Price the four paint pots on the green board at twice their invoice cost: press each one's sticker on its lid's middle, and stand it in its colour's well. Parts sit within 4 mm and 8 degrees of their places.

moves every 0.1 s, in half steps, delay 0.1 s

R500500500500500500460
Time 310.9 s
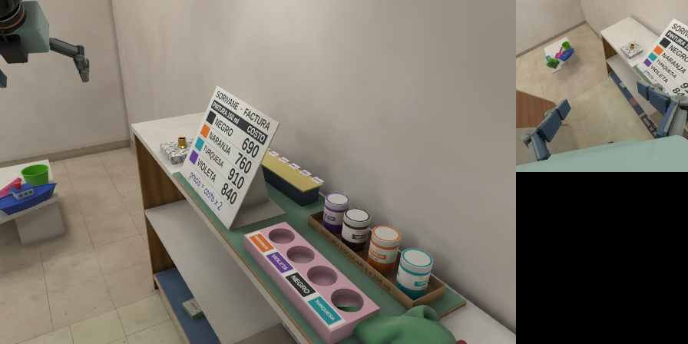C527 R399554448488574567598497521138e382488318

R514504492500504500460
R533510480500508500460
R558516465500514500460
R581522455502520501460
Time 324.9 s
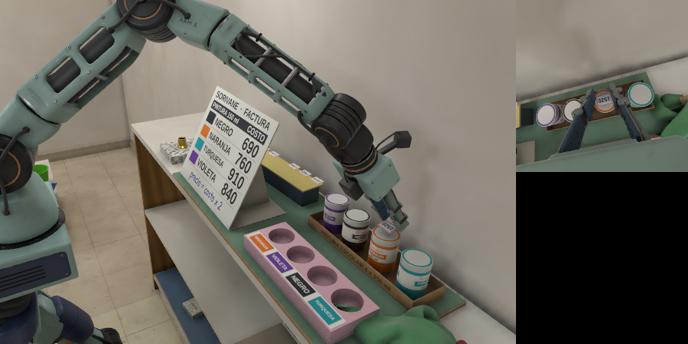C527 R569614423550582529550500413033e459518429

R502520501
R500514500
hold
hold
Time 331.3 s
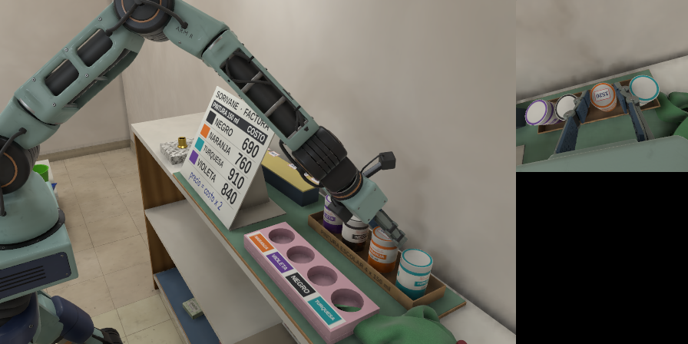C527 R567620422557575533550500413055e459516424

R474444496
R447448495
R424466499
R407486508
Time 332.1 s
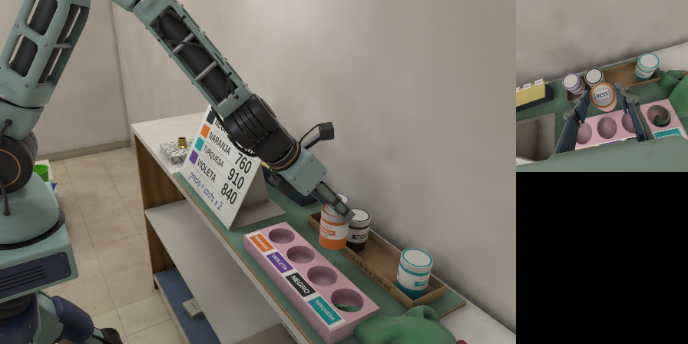C527 R535608427558575533549500413055e433495421

R406500545
R411502545
R436508534
R460514520
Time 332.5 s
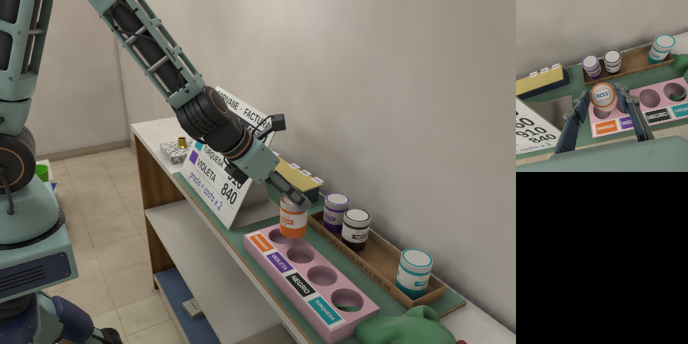C527 R517609435558575532549499413055e420490419

R482512510
R494504503
hold
hold
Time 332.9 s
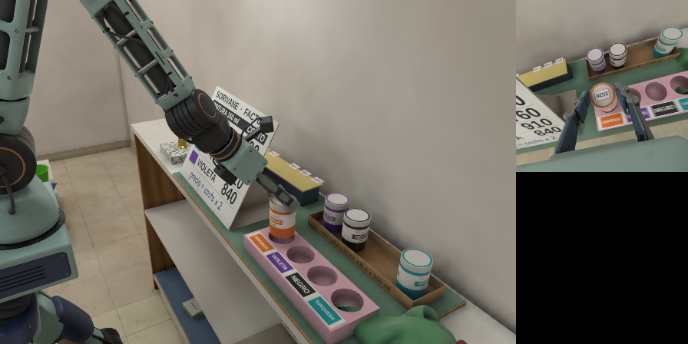C527 R515610437557575533550500413055e419490419

hold
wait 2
R499510502
R499524502
R500530500
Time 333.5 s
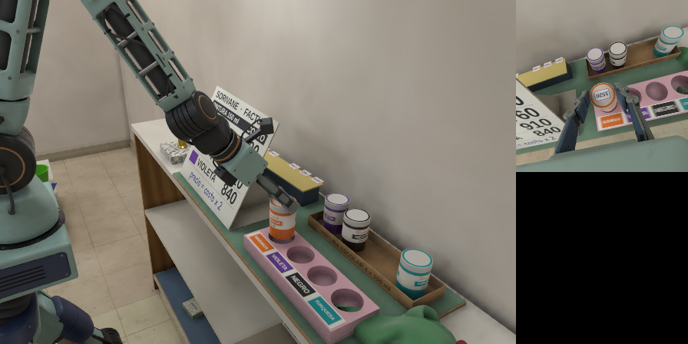C527 R515613437557575533550500413055e421490420

R500530500
R500524500
R498518499
hold
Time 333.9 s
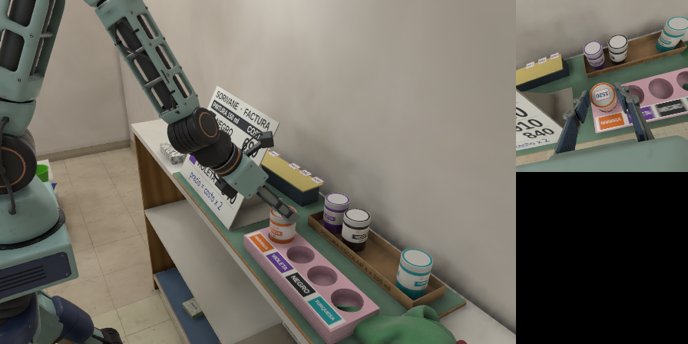C527 R515618437557575533550500413055e426493423

hold
R500500500
hold
R500500500500500500510
R500500500500500500504
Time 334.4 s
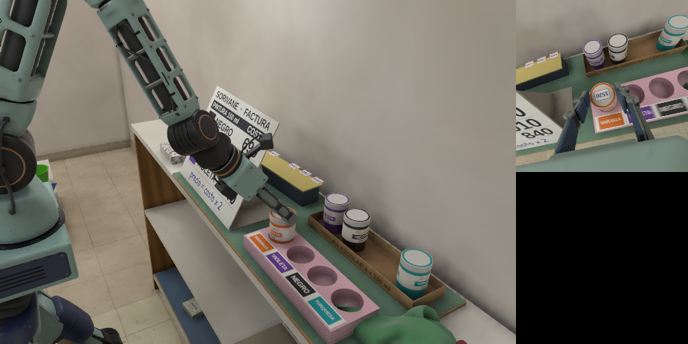C527 R515619437557575533550500413055e427493423

hold
hold
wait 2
R499480502
R502460504499500502500
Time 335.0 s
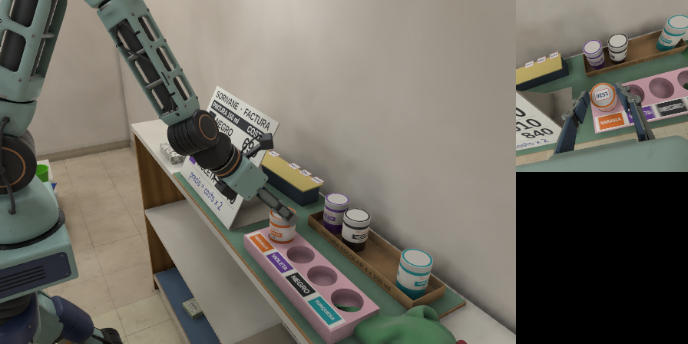C527 R515618437557575533550500413060e425492422

R518454517496498507500
R536460533494496510500e490496513
R551462544492496514500e505508542
R556464554490496517500e516518563
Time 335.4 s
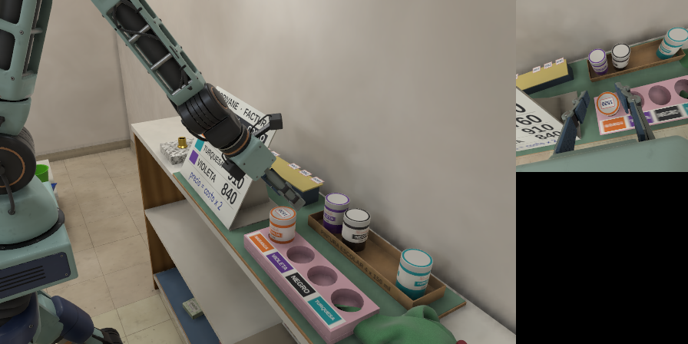C527 R520609442552579531552500414060e422491425

R559464561490496517500e524526573
R554468569488496516500
R549470578489496514500
R541476587492498514500
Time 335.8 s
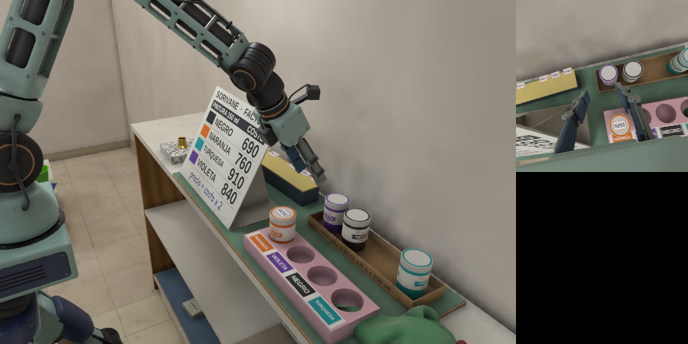C527 R533601456540588525555499416060e428498441

R531484593494498510478
R520494600497498505500
R507502602499498502500
R498512598
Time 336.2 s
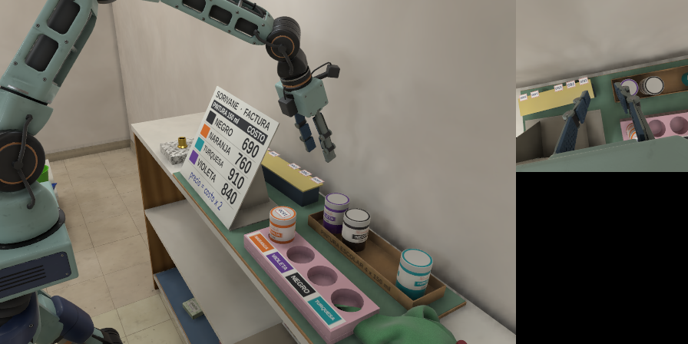C527 R538598477533592522556499417047e432507454

R491524597
R485536596
R483544592
R481552584
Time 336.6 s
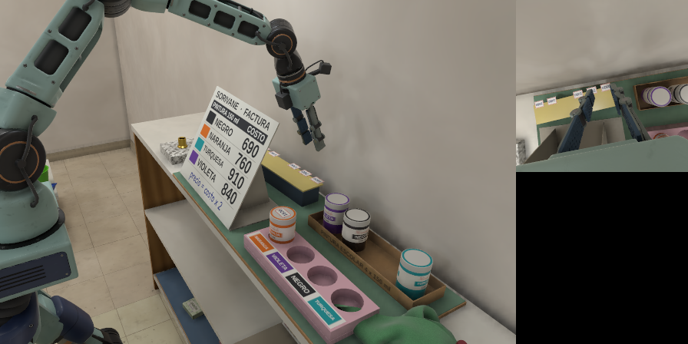C527 R536605498533592522556499417038e431514464

R480560574
R481564563
R485564549
R492552525
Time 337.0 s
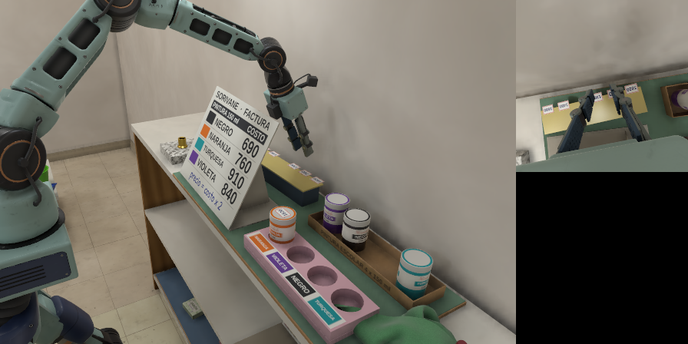C527 R531618514533592522556499417038e431522472

R498536511
R501518503
hold
hold
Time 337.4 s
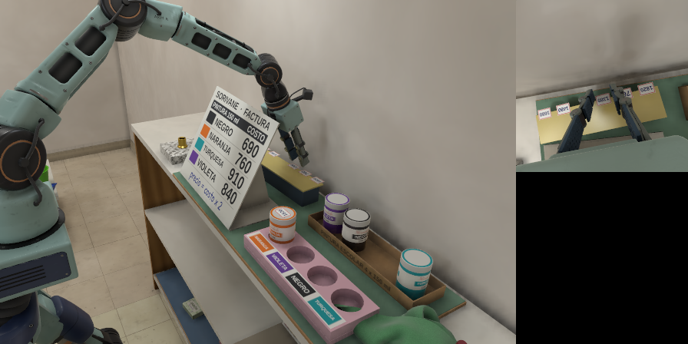C527 R531625516533592522556499417038e432525473

hold
hold
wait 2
R498506503
R497512505
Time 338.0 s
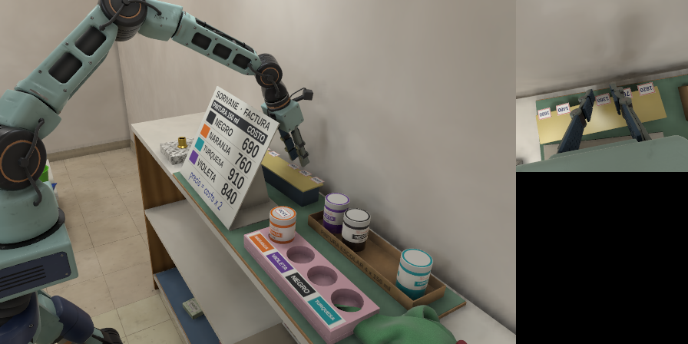C527 R531625516533592522556499417038e432525473

R497514505
R497512501
hold
hold
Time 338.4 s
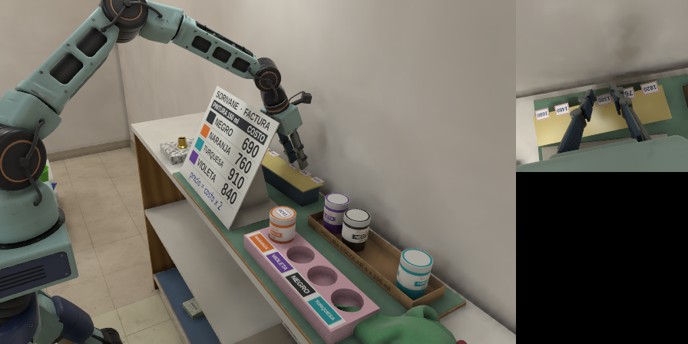C527 R530627517533592522556499417038e432526474

hold
R500500500500502500494
hold
hold
R500500500500500500496
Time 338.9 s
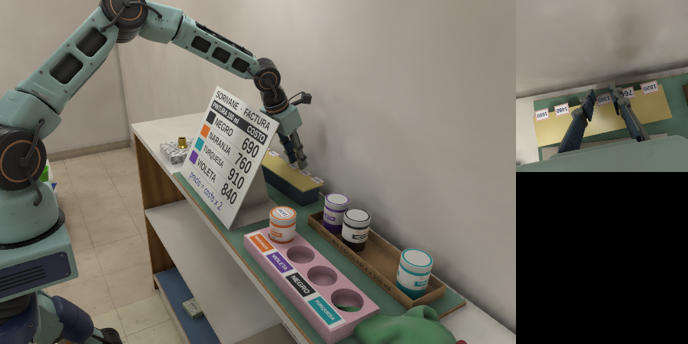C527 R530627517534592522556499417034e432526474

hold
hold
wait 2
R500480500
R501458498
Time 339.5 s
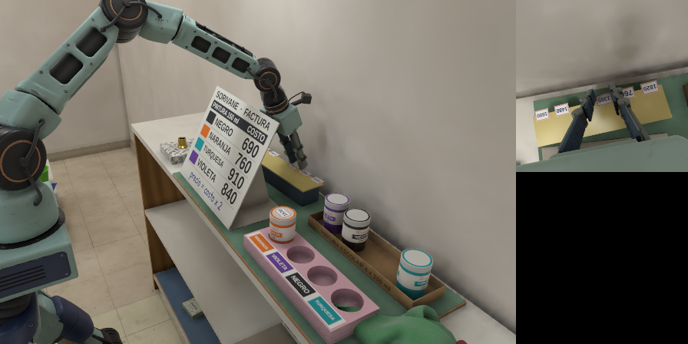C527 R530627517534592522556499417033e431525474

R504440489
R510438476
R522444450
R535454425
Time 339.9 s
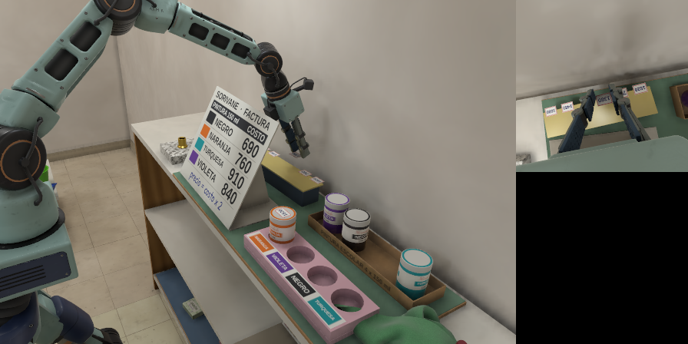C527 R532614513534592522556499417033e430519469

R542464413502500501500
R545476413503500499500
R547486412502502497500
R547490409501502494500
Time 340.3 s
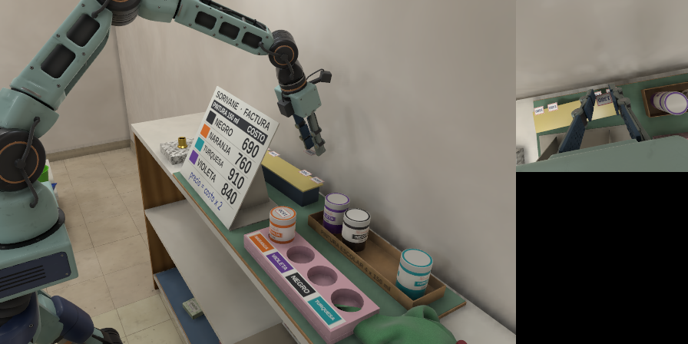C527 R541607494534591523556500417033e437514460

R542498409501502494500
R539504407503502495500
R534508404503502495500e524492459
R527512402504504493500e521490457
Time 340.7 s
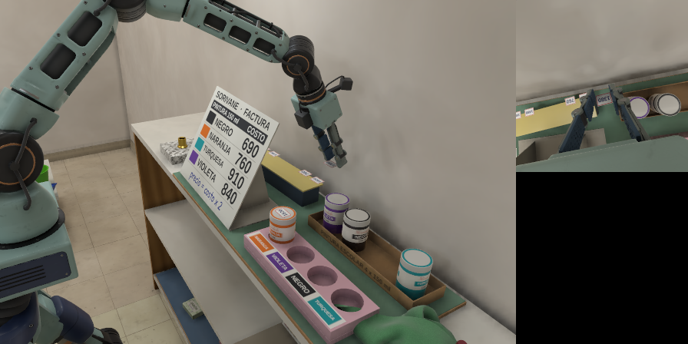C527 R551607474538589524555500416033e443512450

R524512400506504490500e519486448
R520514400506504490500
R513514403507504488500
R511514411508504486500
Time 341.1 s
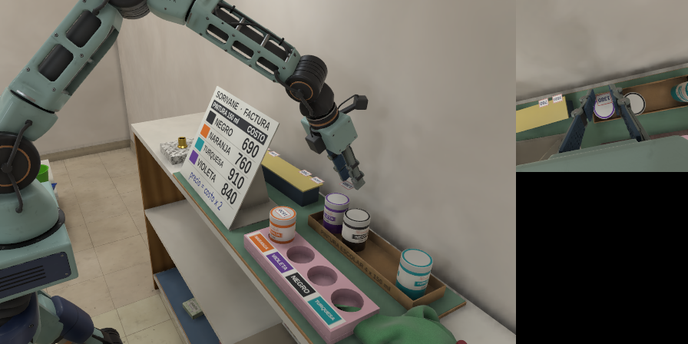C527 R556610452545585527552500415033e447509438

R507518432506504490500
R505522464503502495500
R501516487501502498500
hold
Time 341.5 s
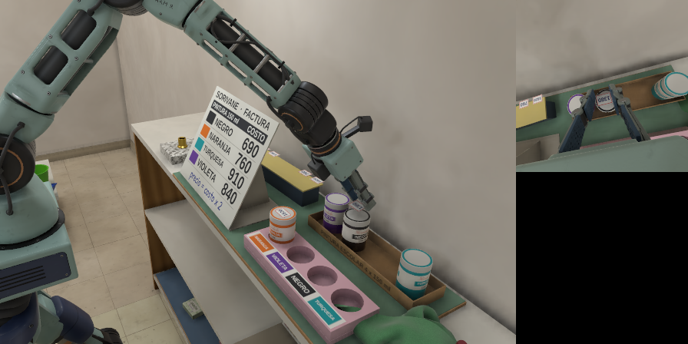C527 R557614440551581530550500413033e449508430

hold
hold
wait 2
R500502500
hold
